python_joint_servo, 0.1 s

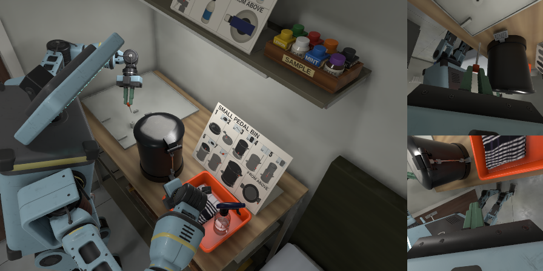R joints 115 84 -94 129 124 -67 31, 326 -251 255, -5 63 -77, 13 -76 -64, 0. L joints 107 74 -99 97 -44 89 71, 372 340 207, -36 -64 -68, 82 -57 10, 14. Torso joints 476. Base. Camera 123 -787 1137, 36 60 -72, 88 -47 5
right.servo_j([1.998, 1.467, -1.646, 2.258, 2.170, -1.175, 0.542])
right.gripper.move(0.000)
left.servo_j([1.874, 1.292, -1.727, 1.690, -0.767, 1.557, 1.246])
left.gripper.move(0.014)
torso.move(0.476)
base.move(0.000, 0.000, 0.000)

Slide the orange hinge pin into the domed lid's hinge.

left.servo_j([1.951, 1.320, -1.668, 1.885, -0.844, 1.497, 1.356])
left.gripper.move(0.000)
